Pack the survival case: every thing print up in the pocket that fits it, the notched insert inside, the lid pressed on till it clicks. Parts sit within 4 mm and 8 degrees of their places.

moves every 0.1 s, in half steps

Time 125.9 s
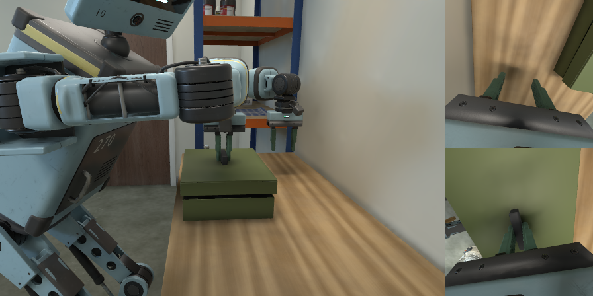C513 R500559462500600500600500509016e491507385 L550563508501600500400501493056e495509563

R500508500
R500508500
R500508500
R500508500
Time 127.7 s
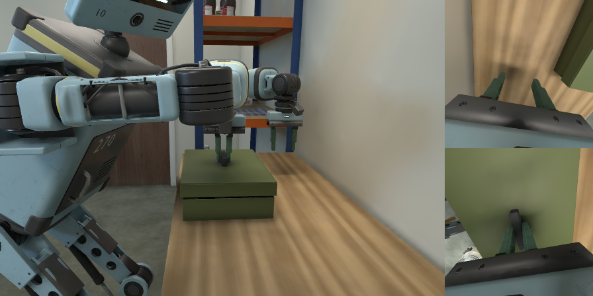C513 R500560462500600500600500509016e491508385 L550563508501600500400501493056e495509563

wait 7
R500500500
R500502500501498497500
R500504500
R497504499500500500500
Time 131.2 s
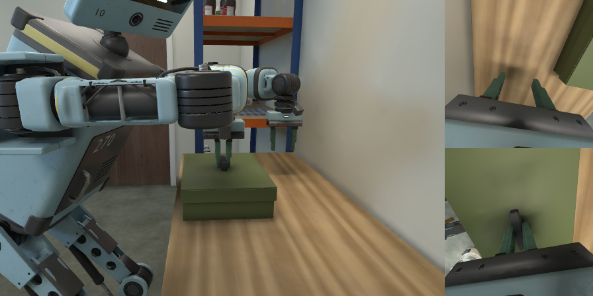C513 R500564462501600501600499509016e491510385 L550563508501600500400501493056e495509563

R500500500
R500496500
R500494500
R500492500
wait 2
R500494500498500501510
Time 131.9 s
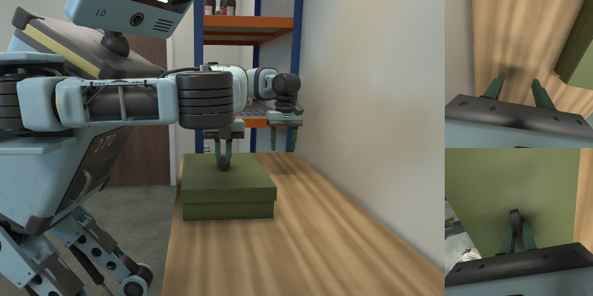C513 R500564462501600501600499509016e491510385 L550563508501600500400501493056e495509563

R500494500498500501507
hold
R500502500
R500498500
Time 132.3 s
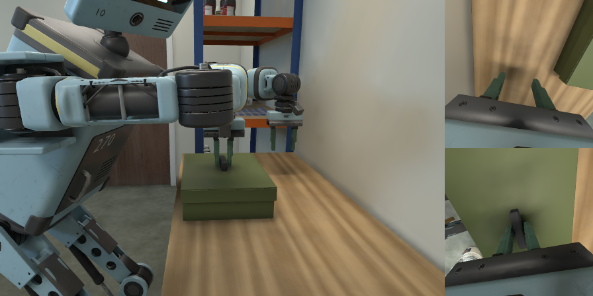C513 R500563462501600500600499509023e491510385 L550563508501600500400501493056e495509563

R500490500
R497476497
R490460495
R478450490e495464491
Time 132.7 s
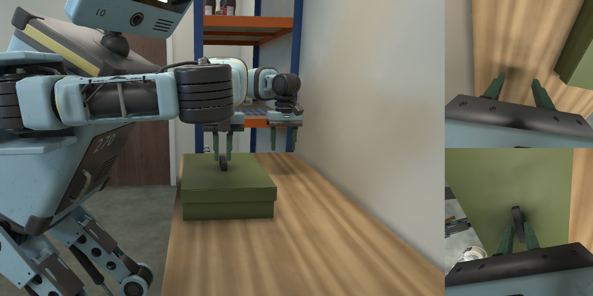C513 R500559462500600500600500509023e491507385 L550563508501600500400501493056e495509563

R458448480e493466477
R436448470e491468471
R421448464
R421450464
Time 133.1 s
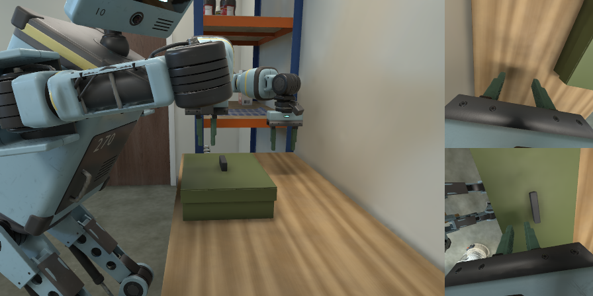C513 R487545456501600500600499509023e489499379 L550563508501600500400501493056e495509563

R426458467498498501500
R446474475498498501537
R468496485
R485510492
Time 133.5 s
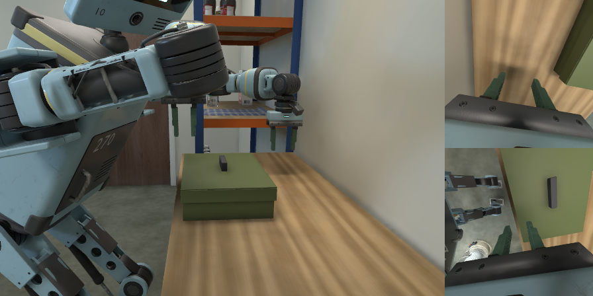C513 R475539451501600500599499510032e487495375 L550563508501600500400501493056e495509563

R495514497
R500512500
hold
hold
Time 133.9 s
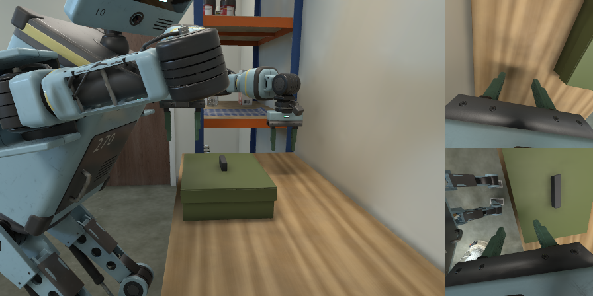C513 R474542450501600500599499510060e487497375 L550563508501600500400501493056e495509563

hold
hold
hold
hold
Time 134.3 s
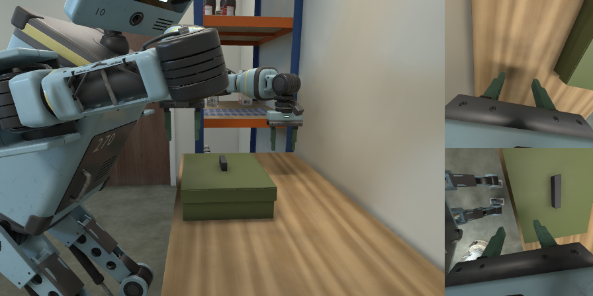C513 R474542450501600500599499510060e487497375 L550563508501600500400501493056e495509563

hold
hold
hold
hold
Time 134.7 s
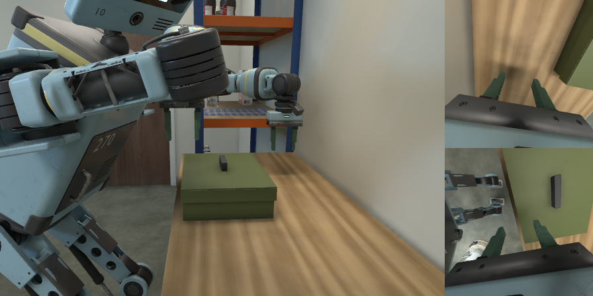C513 R474542450501600500599499510060e487497375 L550563508501600500400501493056e495509563

done
